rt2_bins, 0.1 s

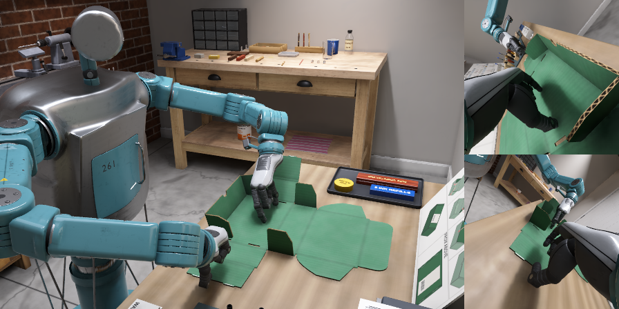R 560 -217 16, 0 24 -97, 0 97 24, 27, tips 16 17 106, 16 76 107, 6 43 74. L 583 35 17, 22 -1 -98, -1 100 -1, 48, tips 13 -2 124, 15 -87 125, 6 -43 73. Base. Camera 884 -814 563, -39 83 -40, 91 41 -4

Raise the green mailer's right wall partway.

0 128 128 123 128 128 128 183 128 128 128 128 128 128 128 128 128 128 128 128 128 128 128 130 128 128 128 128 128 128 128 128 128 128 128 128
